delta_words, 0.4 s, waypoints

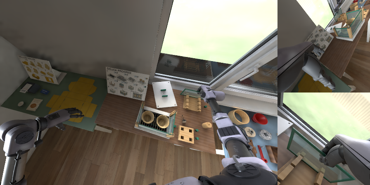R 585 808 413, 2 99 10, 14 -10 98, 0, tips 15 39 124, 21 53 126, 5 52 124, -11 40 65, -27 38 58. L -405 588 99, 0 100 0, -68 0 -73, 96, tips 15 12 123, 26 -105 124, 5 -106 125, -16 -106 122, -40 -102 103. Base. Head -17 63. Camera 1802, 0 89 45, 100 0 0

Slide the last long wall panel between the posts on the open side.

R left 14 up 53 near 6 tipaway 0t507541474i498476487m500482488r500500496l500500497 L right 0t500500500i500500500m500500500 B500500500 E501500
